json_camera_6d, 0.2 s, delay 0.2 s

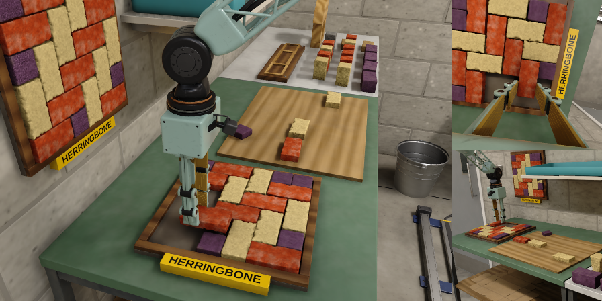R -65 121 854, -1 85 52, -27 50 -82, 51. Base. Camera 622, 1 -85 -52
{"arm": {"position": [-0.065, 0.121, 0.854], "rotation": [0.963, 0.147, -0.227, -0.270, 0.500, -0.823], "gripper": 0.051}, "base": [0.000, 0.000, 0.000]}

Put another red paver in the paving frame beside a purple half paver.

{"arm": {"position": [-0.066, 0.130, 0.859], "rotation": [0.963, 0.147, -0.227, -0.271, 0.500, -0.823], "gripper": 0.040}, "base": [0.000, 0.000, 0.000]}
